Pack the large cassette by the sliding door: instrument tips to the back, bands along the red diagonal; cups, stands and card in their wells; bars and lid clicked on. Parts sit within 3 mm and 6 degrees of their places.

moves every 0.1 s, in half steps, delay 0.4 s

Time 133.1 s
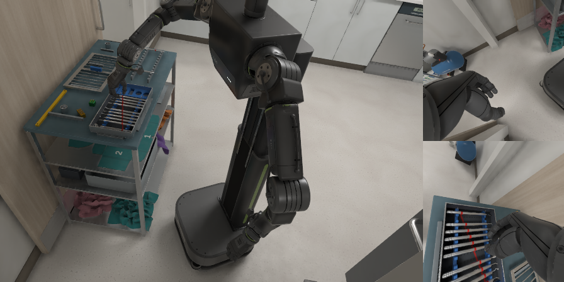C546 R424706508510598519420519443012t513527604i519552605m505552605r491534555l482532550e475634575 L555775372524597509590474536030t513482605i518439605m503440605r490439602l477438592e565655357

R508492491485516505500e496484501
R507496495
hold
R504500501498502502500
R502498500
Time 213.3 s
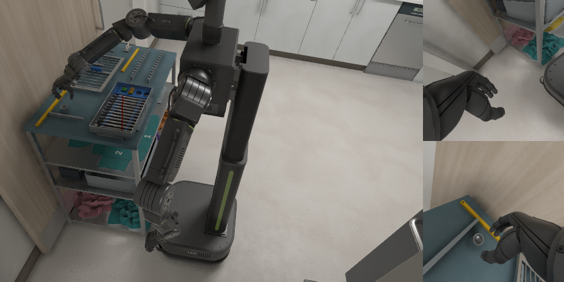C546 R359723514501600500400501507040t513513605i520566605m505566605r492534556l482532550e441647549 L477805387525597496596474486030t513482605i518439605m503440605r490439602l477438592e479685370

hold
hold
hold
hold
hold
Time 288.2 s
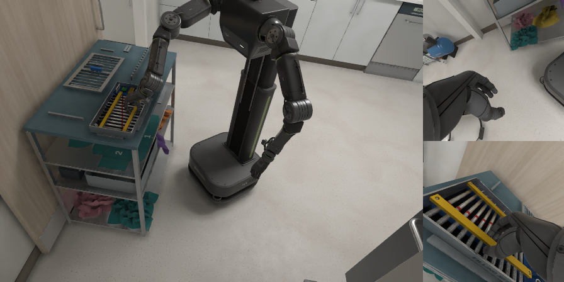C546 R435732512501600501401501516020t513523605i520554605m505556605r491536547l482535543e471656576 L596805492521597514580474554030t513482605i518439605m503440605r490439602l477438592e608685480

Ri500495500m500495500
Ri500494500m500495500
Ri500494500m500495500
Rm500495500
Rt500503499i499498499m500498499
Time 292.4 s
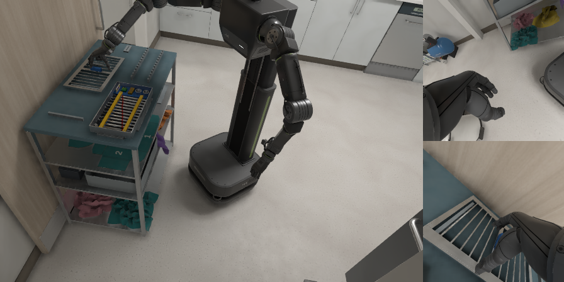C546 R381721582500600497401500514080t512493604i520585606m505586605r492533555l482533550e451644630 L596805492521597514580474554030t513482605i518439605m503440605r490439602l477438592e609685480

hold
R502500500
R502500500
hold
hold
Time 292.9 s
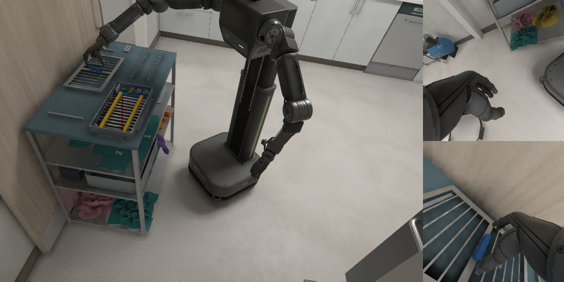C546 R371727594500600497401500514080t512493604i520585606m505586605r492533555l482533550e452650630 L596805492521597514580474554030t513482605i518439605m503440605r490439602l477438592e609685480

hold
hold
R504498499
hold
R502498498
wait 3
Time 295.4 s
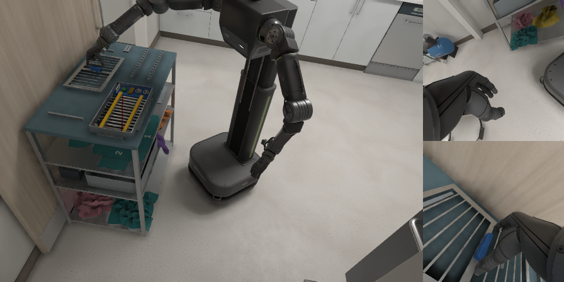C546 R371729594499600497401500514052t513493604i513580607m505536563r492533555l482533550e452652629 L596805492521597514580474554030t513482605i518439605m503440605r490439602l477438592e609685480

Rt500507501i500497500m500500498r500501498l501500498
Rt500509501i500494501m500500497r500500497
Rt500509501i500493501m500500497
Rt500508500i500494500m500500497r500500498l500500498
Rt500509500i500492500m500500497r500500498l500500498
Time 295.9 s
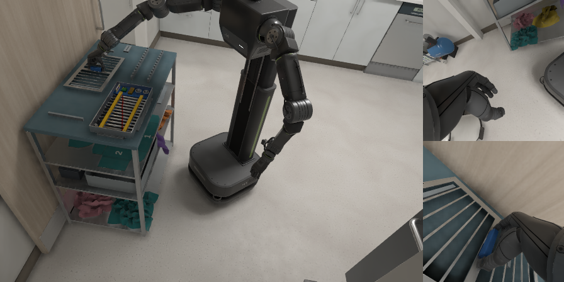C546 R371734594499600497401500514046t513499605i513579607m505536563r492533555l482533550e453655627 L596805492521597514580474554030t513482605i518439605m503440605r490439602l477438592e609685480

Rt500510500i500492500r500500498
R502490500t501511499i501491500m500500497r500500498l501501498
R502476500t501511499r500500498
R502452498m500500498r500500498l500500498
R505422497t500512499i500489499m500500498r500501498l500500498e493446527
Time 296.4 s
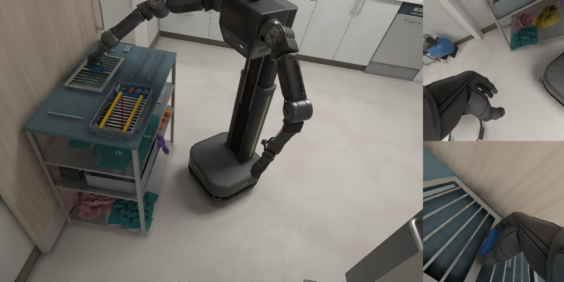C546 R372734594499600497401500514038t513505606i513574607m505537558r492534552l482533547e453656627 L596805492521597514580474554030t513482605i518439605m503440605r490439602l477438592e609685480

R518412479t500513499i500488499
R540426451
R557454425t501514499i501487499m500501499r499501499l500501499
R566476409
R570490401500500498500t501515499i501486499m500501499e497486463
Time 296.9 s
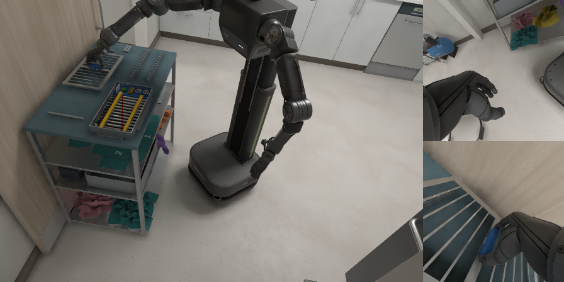C546 R371729594499600497401500514037t513506605i513574607m505537555r492534549l482533544e452651630 L596805492521597514580474554030t513482605i518439605m503440605r490439602l477438592e609685480

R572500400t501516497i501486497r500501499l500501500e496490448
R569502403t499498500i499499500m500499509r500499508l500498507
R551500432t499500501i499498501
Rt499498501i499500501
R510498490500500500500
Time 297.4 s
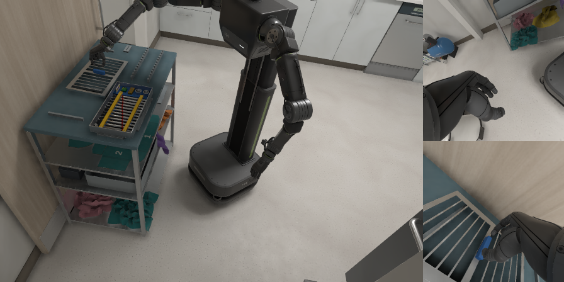C546 R382719580499600497401499514018t514519604i514561605m505538553r491535547l482534543e451644630 L596805492521597514580474554030t513482605i518439605m503440605r490439602l477438592e609685480

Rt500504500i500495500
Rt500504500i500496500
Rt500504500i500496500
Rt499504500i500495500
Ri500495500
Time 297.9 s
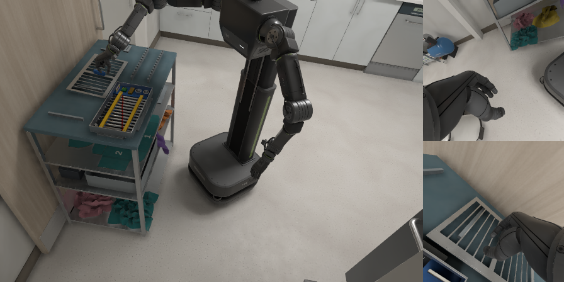C546 R391720567500600498401500514011t513523604i513556605m505536562r491534555l482532550e451642623 L596805492521597514580474554030t513482605i518439605m503440605r490439602l477438592e609685480

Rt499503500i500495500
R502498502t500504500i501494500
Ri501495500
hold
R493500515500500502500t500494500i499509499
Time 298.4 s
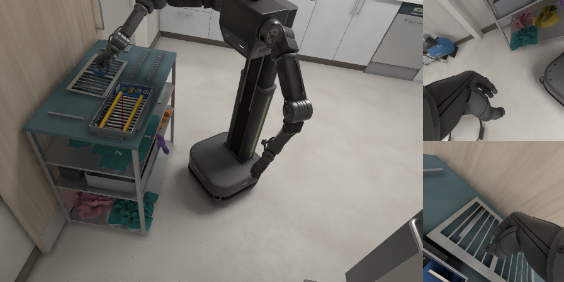C546 R391720567500600498401500514002t513528604i513549606m505537562r491534555l482532550e451643623 L596805492521597514580474554030t513482605i518439605m503440605r490439602l477438592e609685480

R481502535501500504500t500487500i498516499
R463504564503500507500t500483500i498521499
R446506590504500511500t500481500i499520500
R444514593504500511500t500481500i500519500
R453526579504502509500t500481500i500518500e505514519
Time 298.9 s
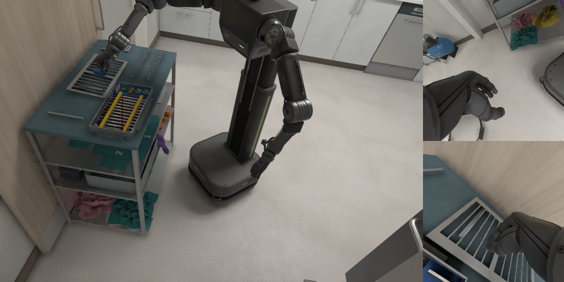C546 R390720567499600498401500514000t513531604i514544606m505537562r491534555l482532550e451643623 L596805492521597514580474554030t513482605i518439605m503440605r490439602l477438592e609685480

R470530553t500483500i500516500
R485526528
R496518511502500502500
R499510504
hold
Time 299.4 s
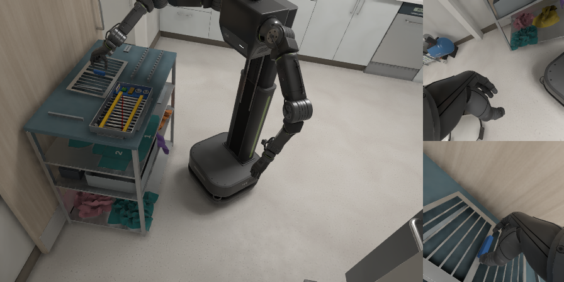C546 R381722582494600500401494514039t512504605i512575605m505537562r491534555l482532550e451645630 L596805492521597514580474554030t513482605i518439605m503440605r490439602l477438592e609685480

hold
R502498500
hold
hold
hold
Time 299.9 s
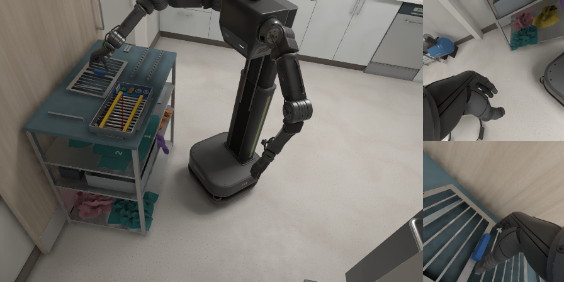C546 R378726586492600501401492514055t512493604i512585605m505537562r491534555l482532550e452647629 L596805492521597514580474554030t513482605i518439605m503440605r490439602l477438592e609685480

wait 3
R502514500t500505500i500496500
R502528500i500496500
R502540500t500505500i500497500
R502542500i500501499
R502530500
hold
Rt500506501i500502500
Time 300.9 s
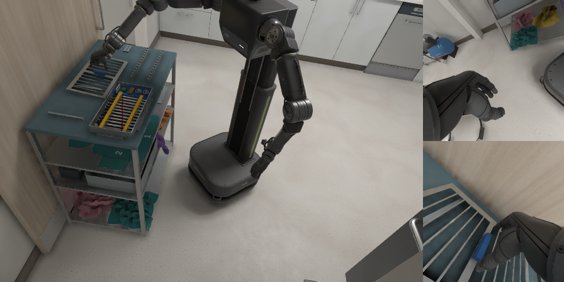C546 R378728586492600501401492514049t513497605i512580606m505537562r491534555l482532550e452648628 L596805492521597514580474554030t513482605i518439605m503440605r490439602l477438592e609685480

Rt500510501i500497501m500500498r500500498l501501498
Rt500510501i500495501m500500497l501500498
Rt500508500i500493501r500500498l501500498
Rt501508500i501493501m500500497r500500498l500500498
R502490502t501510500i501492501r500500498l500500498
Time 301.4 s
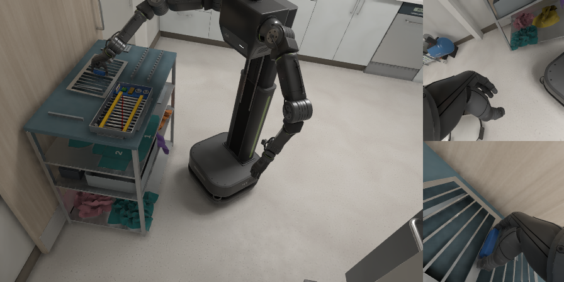C546 R378733585492600501401492514045t513500605i512579607m505537562r491534555l482532550e452652626 L596805492521597514580474554030t513482605i518439605m503440605r490439602l477438592e609685480

R502478502t501511500i501491501m500500497r500500498
R502454498t500513499i500490500r500500498l500501498
R505426495t500514499i500489500m500500498r500500498
R519418477t500515498i500488500m500500498r500501498e495448515
R538430450500500498500t501517498i500485500r500501498l500501499e496456497
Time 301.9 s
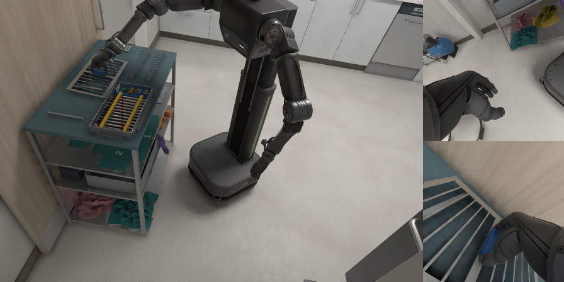C546 R378733585492600501401492514038t513506605i513576607m505537558r492534552l482533547e452652626 L596805492521597514580474554030t513482605i518439605m503440605r490439602l477438592e609685480

R555456425t502518498i501482499m500501498l500501498e497468473
R564476408499500496500t501519498i501481499r500501498
R567490403
R568494401499500496500
R570496401e502504433
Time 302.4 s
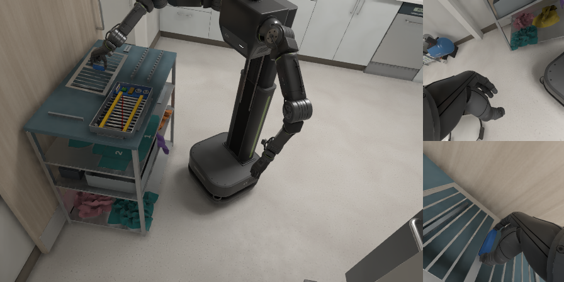C546 R382721581492600501401492514035t512508605i513575607m505537555r492535549l482534545e451644629 L596805492521597514580474554030t513482605i518439605m503440605r490439602l477438592e609685480

R570496401499500496500e506502428
R569496403e508504426
R569494403499500496500e512504427
R569496403e516508426
R569496403499500496500e521506423
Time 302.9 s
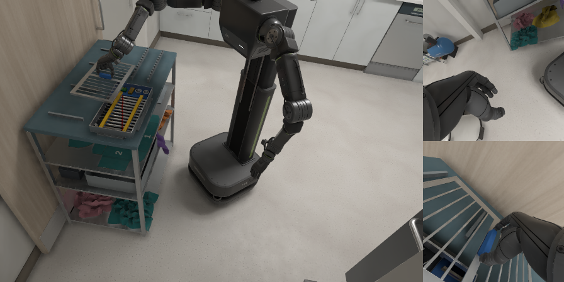C546 R395720560495600501401495515036t513508605i513575607m505538554r492536547l482535543e451643620 L596805492521597514580474554030t513482605i518439605m503440605r490439602l477438592e609685480

R569496403
R569496403499500496500
R566500409
R560508418499500496500
R546516438
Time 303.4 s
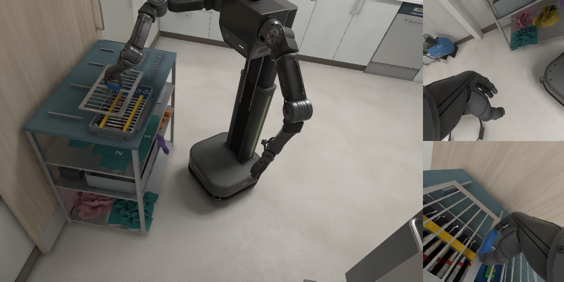C546 R409720540498600500401498515036t513508605i513575607m505538554r492536547l482535543e454644605 L596805492521597514580474554030t513482605i518439605m503440605r490439602l477438592e609685480

R527520464
R513516486
hold
hold
R501498504
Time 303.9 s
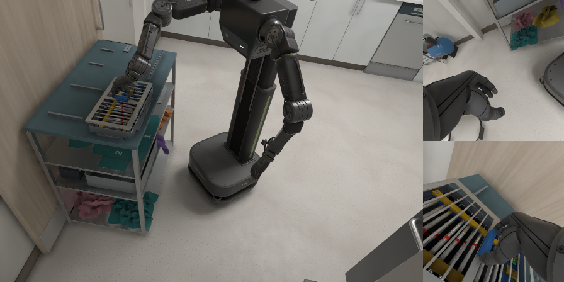C546 R421722522500600500401500515036t513508605i513575607m505538554r492536547l482535543e460648589 L596805492521597514580474554030t513482605i518439605m503440605r490439602l477438592e609685480

hold
hold
hold
hold
hold
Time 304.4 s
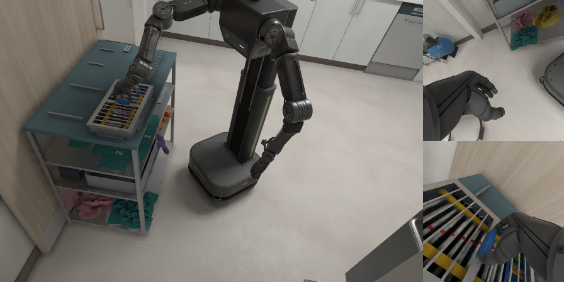C546 R422724521500600500401500515036t513508605i513575607m505538554r492536547l482535543e462650587 L596805492521597514580474554030t513482605i518439605m503440605r490439602l477438592e609685480

R501494506
hold
hold
hold
hold
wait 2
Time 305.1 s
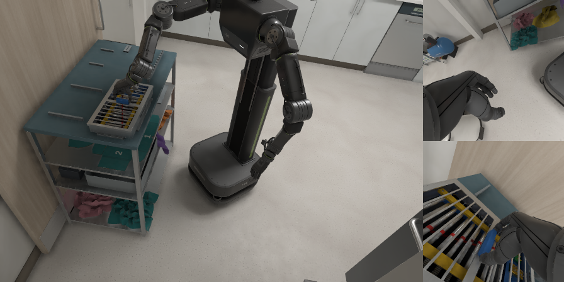C546 R422724522500600500401500515036t513508605i513575607m505538554r492536547l482535543e462650587 L596805492521597514580474554030t513482605i518439605m503440605r490439602l477438592e609685480

hold
R502498502
R504500501
R504504499
R504506501e505500493
R502506502
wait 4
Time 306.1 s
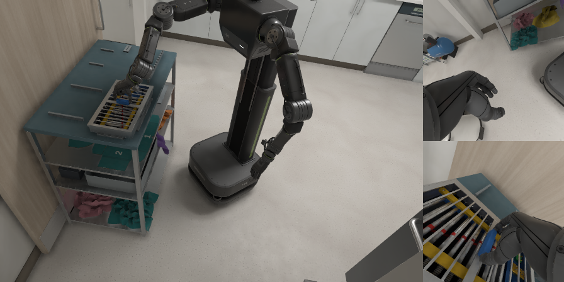C546 R422725521500600500401500515036t513508605i513575607m505538554r492536547l482535543e462651587 L596805492521597514580474554030t513482605i518439605m503440605r490439602l477438592e609685480

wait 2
R502506502t501518498i501484500m500500499r500501499
R502514502t501516498i501485499
R501522504t501515498i501486499
R499528504i501486500
R499534504t501513499i501486500
R500532502
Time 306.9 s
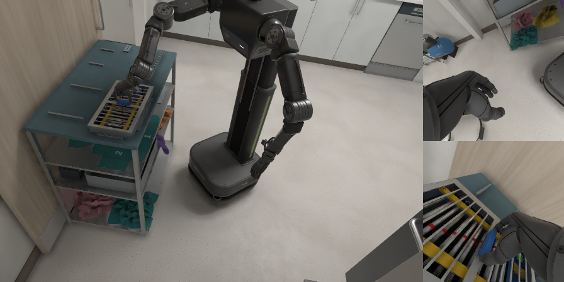C546 R422726521500600500401500515036t513508605i513575607m505538553r492536547l482535543e462650586 L596805492521597514580474554030t513482605i518439605m503440605r490439602l477438592e609685480

Ri501487500
R501526504
hold
hold
hold
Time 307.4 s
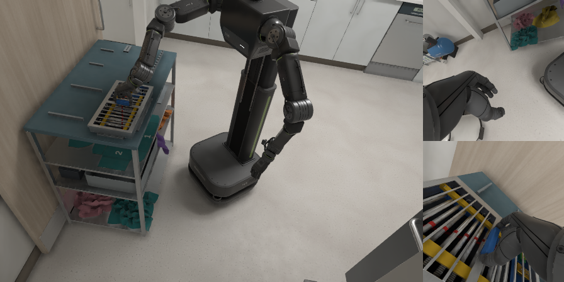C546 R422728521500600500401500515036t512508604i513575606m505538553r492536547l482535543e464653585 L596805492521597514580475554030t513482605i518439605m503440605r490439602l477438592e609685480

hold
R499508504
R499498504t500510500i500491501
R500496502t500503500i500497500
R500496502500500498500t500499500i500501500
R501496504i500502500
Rt500499500i500503500
Rt500498500i500503500
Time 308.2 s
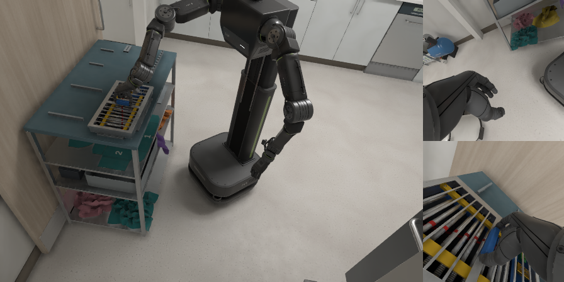C546 R422728521500600500401500515036t513507605i513575606m505538553r492536547l482535543e463653585 L596805492521597514580474554030t513482605i518439605m503440605r490439602l477438592e609685480

Rt500494500i500504500m500500501r500499501l500500501
Rt500493500m500499505l500499503
Rt500495500i500501500m500498506r500498505
Rm500499506r500499503l501499504
R502494502t500496500i500503500m500500505r500499503
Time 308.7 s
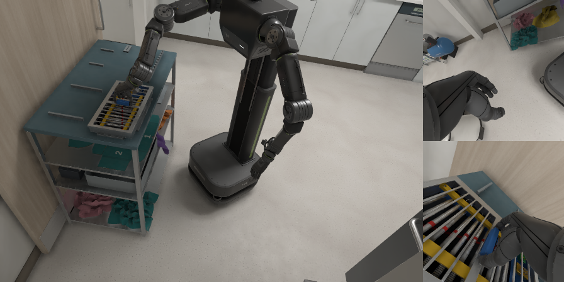C546 R422728521501600500401501515041t513504604i512579606m505538553r492536547l482535543e463653586 L596805492521597514580474554030t513482605i518439605m503440605r490439602l477438592e609685480

R502476502t500491499i500508498r500499504l500500502
R502456502
R502434502m500500501r500500504l500500501e488456512
R505422505l501499502e485448513
R519416516e481434525
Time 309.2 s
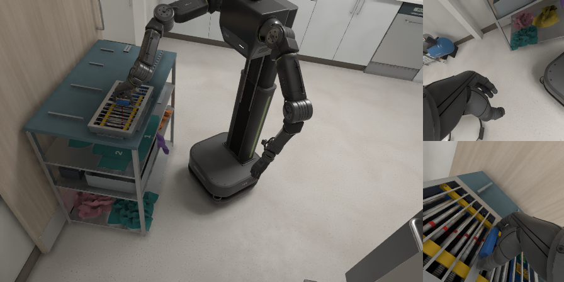C546 R422728521501600500401501515051t512496605i512583606m505536561r492534551l482533547e463652586 L596805492521597514580474554030t513482605i518439605m503440605r490439602l477438592e609685480

R540420528e480420533 Le502500500
R568442548e483410534
R590468564e492402531
R587488565e500414520
R573498555e506434509
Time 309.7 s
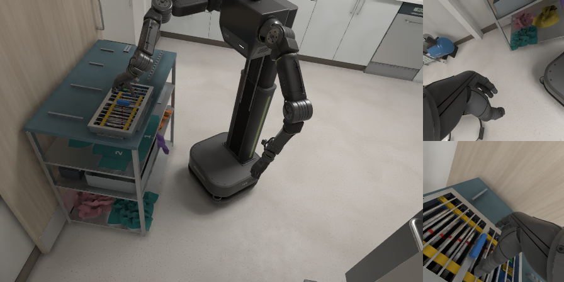C546 R424714522500600500401501515060t512489603i512589604m505536562r492534556l482533550e460644589 L596805492521597514580474554030t513482605i518439605m503440605r490439602l477438592e609685480

R546502537e506462501
hold
hold
hold
hold
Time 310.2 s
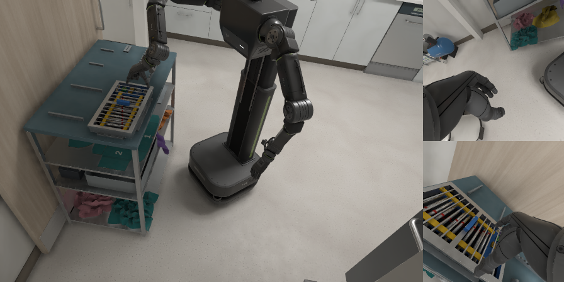C546 R439708533500600499401500514060t512489603i512589604m505536562r492534556l482533550e458626595 L596805492521597514580474554030t513482605i518439605m503440605r490439602l477438592e609685480

hold
hold
hold
hold
hold
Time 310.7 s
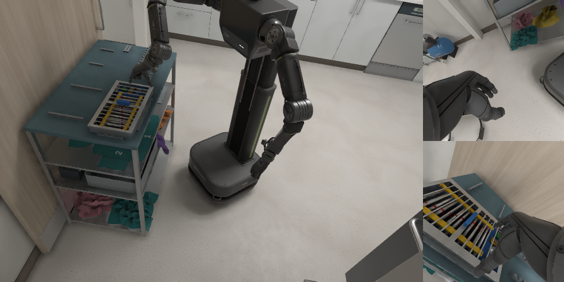C546 R441709534501600500401501515060t512489603i512589604m505536562r492534556l482533550e459624595 L596805492521597514580474554030t513482605i518439605m503440605r490439602l477438592e609685480

hold
hold
hold
hold
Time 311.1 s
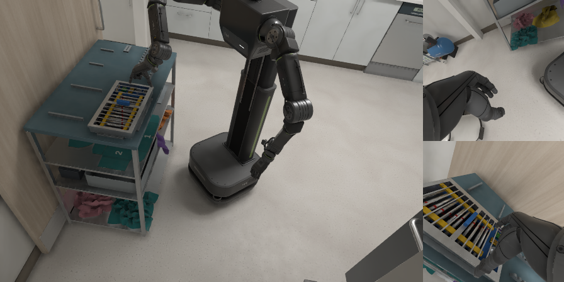C546 R441709534501600500401501515060t512489603i512589604m505536562r492534556l482533550e459624595 L596805492521597514580474554030t513482605i518439605m503440605r490439602l477438592e609685480

hold
hold
hold
hold
hold
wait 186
done
